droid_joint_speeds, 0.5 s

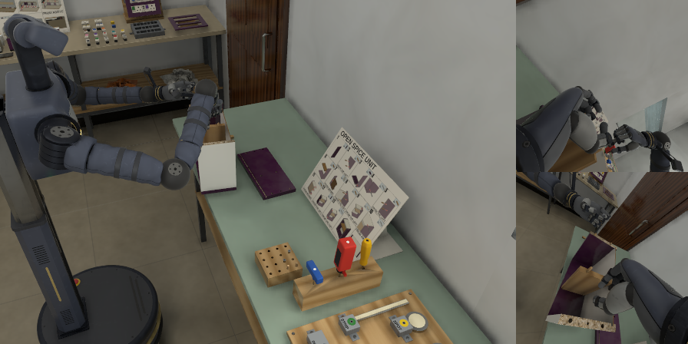R joints 71 26 -54 91 79 -80 -11, 565 -38 1147, 0 1 -100, 39 92 0, 8, tips 15 31 124, 15 63 125, 6 44 74, -10 41 66, -21 39 60. L joints 13 49 -24 104 -1 22 155, 549 187 1176, 12 -94 33, -99 -14 -5, 11, tips 18 -29 106, 18 -66 108, 6 -43 74, -9 -40 66, -22 -40 59. Torso joints 797. Base. Camera 163 -1445 2086, 31 72 -63, 92 -39 1

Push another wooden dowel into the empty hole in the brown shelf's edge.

[0.01, -0.15, -0.10, 0.11, -0.26, 0.03, 0.44, 0.91, 0.000, 0.000, 0.000, 0.000, 0.000, 0.000, 0.000, 0.000, 0.000, 0.000, 0.000, 0.000, 0.000, 0.000, 0.000, 0.00, 0.00, 0.00, 0.00, 0.00, 0.00, 0.00, 0.89, 0.000, 0.000, 0.000, 0.000, 0.000, 0.000, 0.000, 0.000, 0.000, 0.000, 0.000, 0.000, 0.000, 0.000, 0.000, 0.000, 0.000, 0.000, 0.000]
